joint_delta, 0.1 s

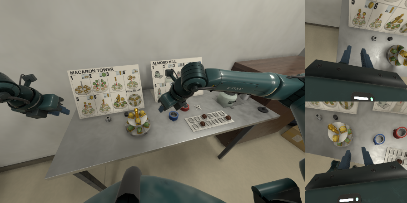R joints 92 50 -84 127 -106 79 52, 433 -123 195, 42 20 -89, 46 -89 2, 34. L joints 56 67 -42 119 -113 90 43, 477 317 194, 47 -1 -88, 0 -100 1, 30. Torso joints 345. Base. Camera 114 -14 504, 76 -13 -63, -17 -99 0

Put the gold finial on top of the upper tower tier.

done
